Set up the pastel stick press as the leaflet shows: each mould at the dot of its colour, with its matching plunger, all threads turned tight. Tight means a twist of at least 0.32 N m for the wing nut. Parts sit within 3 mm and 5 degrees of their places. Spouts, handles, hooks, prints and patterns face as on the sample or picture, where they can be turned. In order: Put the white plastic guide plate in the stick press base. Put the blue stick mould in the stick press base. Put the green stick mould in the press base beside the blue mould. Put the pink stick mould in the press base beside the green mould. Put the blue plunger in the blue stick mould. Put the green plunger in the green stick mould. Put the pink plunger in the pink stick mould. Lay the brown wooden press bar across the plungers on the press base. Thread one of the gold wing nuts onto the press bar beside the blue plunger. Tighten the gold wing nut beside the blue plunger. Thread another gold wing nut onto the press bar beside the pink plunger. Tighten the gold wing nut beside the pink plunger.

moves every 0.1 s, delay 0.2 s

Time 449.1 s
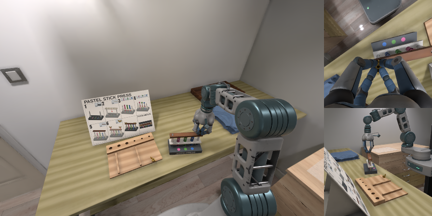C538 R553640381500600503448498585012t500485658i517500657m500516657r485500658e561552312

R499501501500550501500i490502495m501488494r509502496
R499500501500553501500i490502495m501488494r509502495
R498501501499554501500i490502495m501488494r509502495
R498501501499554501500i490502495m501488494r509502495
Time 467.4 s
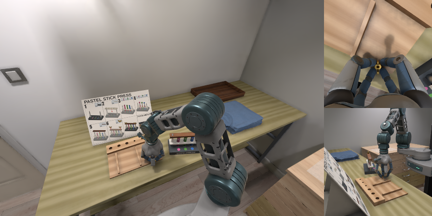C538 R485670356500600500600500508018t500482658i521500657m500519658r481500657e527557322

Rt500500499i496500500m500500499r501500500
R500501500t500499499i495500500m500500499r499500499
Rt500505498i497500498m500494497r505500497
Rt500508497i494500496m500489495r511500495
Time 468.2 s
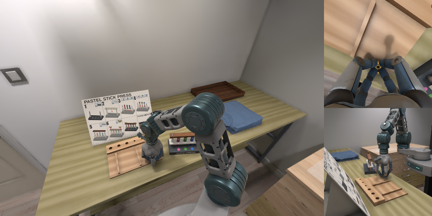C538 R485670356500600500600500509013t500485657i517500657m500517658r484500657e527557322

R501484501501486500500
R504484503503483501500
R507485505505482503500
R510486506506482503500t500507497i493500497m500489495r509500496
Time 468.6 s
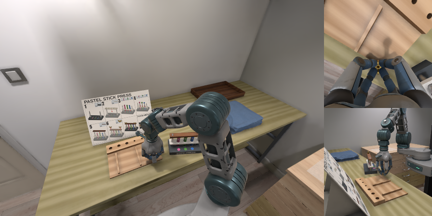C538 R486664356499600502597500526013t500484658i517500657m500517658r484500657e531555319

R510487507508482503500t500508496i492500496m500488494r511500495
R510488508508482503500i491500496m499487494
R511488508508482502500
R512488509508482501500r511500494
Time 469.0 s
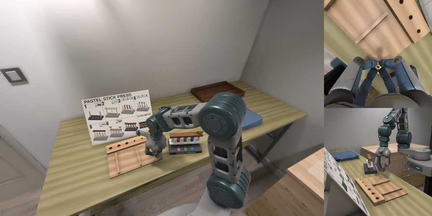C538 R490658360493599511587501550013t500485658i516500657m500517658r484500657e539552313

R511487508508482500500m499487494
R511487509508482499500
R511487508507481498500
R512487509506481497500
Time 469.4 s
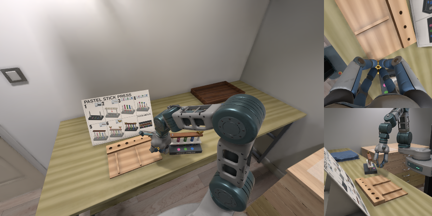C538 R494653363488597520570494571013t500485658i516500657m500517658r484500657e545550308

R512486509506481495500
R511486510504481494500
R511487510503482494500
R512487510501482494500
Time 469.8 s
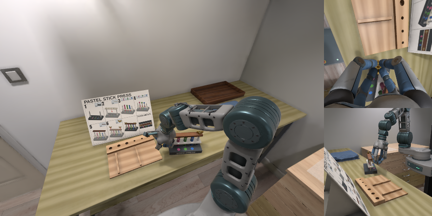C538 R499647367488596525547484587013t500485658i516500657m500517658r484500657e549549305

R512487509500481493500
R511486510499481493500
R511487510497482493500
R511487510496482493500
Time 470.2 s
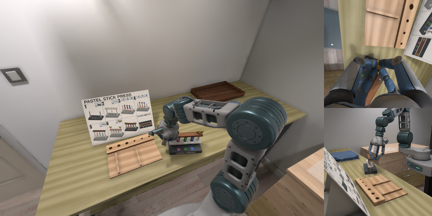C538 R503642371490597523524480595013t500485658i516500657m500517658r484500657e551549304

R510487510495482493500
R510488509494482493500
R510489509493482494500
R509491509494482495500
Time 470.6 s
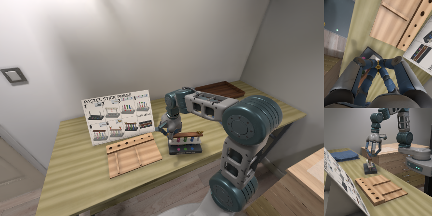C538 R509636375495599513493487599013t500485658i516500657m500517658r484500657e549550309

R508494508494482496500
R506499506495481496500
R505504505495481497500m499487493r511501495
R504508503497482498500
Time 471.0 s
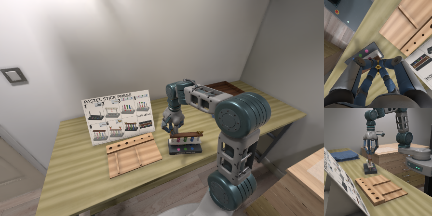C538 R512634378499600503467496594013t500485658i516500657m500517658r484500657e547551314

R503510502498484499500
R501509501499488500500i491501496m499487494r511501495
R500507501500492500500i491501496m499487494r511501495
Rt500506497i495501497m499490495r508501496
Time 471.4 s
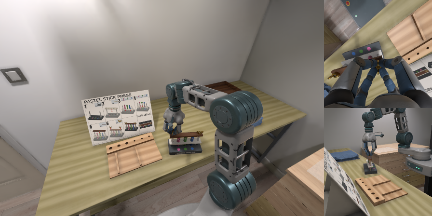C538 R513637379500600500446501584012t500485658i516500657m500517658r484500658e545552318

Rm499490495r508501496
R500500499500500500500m499490495r508501496
Rm499489495r508501496
hold
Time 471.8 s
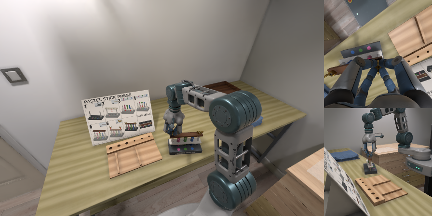C538 R514638379501600500443500582013t500485658i517500656m500517658r484500658e545552318

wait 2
R500501500501500500500i495501498m499489495r508501496
R500501500501500499500i495501498m499489495r508501496
R500501499i495501498m499489495r508501496
R499502500
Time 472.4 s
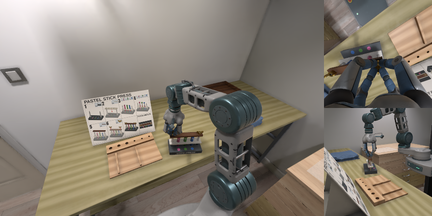C538 R514638379501600500443500582013t500485658i517500656m500517658r484500658e545552317

R500503500
R500504500
R500504500
R500503500i494501498m499489495r509501496
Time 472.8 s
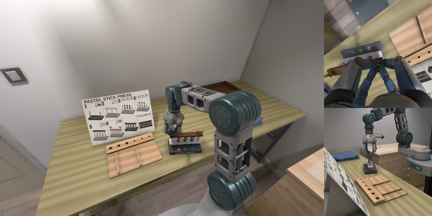C538 R514639379501600501443500582013t500485658i517500657m500517658r484500658e545552318

R500502500i494501498m499489495r509501496
Rt500507497i492501497m499488494r510501495
R500500500i491501496m499487494r511501495
Rt500508496i491501495m499486493r511501494
Ri491501495m499487493r511501494
Ri491501496m499487494r511501495
Ri492501496m499487493r511501494
Ri492501497m499487494r511501495
R500500500500502500500i492501496m498487494r511501495
R500501500500512500500i491501496m498487494r511501495
